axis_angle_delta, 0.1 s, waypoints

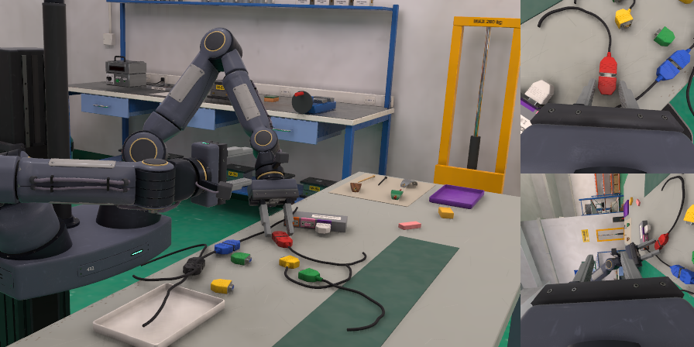R 530 8 211, 8 100 -1, 1 -1 -100, 50. L 482 212 20, 50 -40 -77, -63 -78 0, 43. Camera 1237 -935 480, -56 79 -23, 81 59 4

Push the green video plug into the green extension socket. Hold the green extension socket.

right position: -0.1 0.1 -0.1; rotation: -0.96 -0.26 -0.11 8.0
left position: 1.0 -0.7 2.6; rotation: -0.16 -0.99 -0.03 0.2
